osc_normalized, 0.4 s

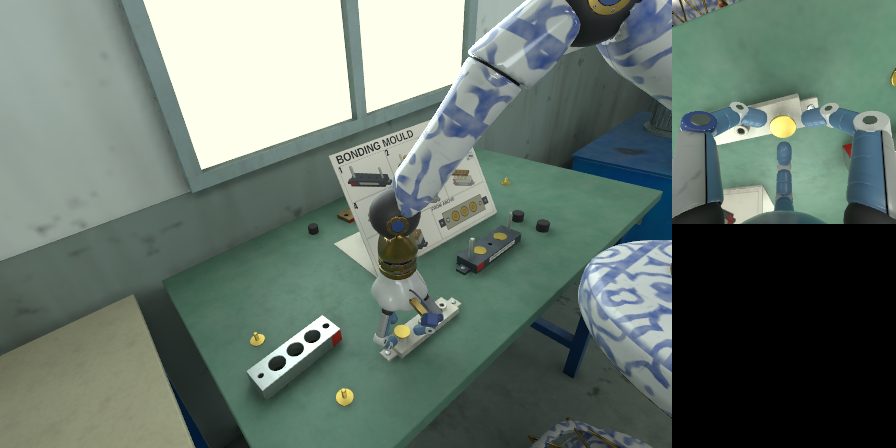R 366 365 851, -1 -1 -100, 64 77 -1, 42, tips 0 -29 133, 25 15 133, -25 15 133. Base. Camera 3 649 1375, 76 -39 -52, -51 -85 -12

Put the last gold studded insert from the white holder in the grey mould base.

[0.000, 0.000, 0.000, 0.000, 0.000, 0.000, 0.57, 0.000, 0.045, 0.000, -0.030, -0.016, 0.001, 0.021, -0.016, 0.000, 0.000, 0.000, 0.000]
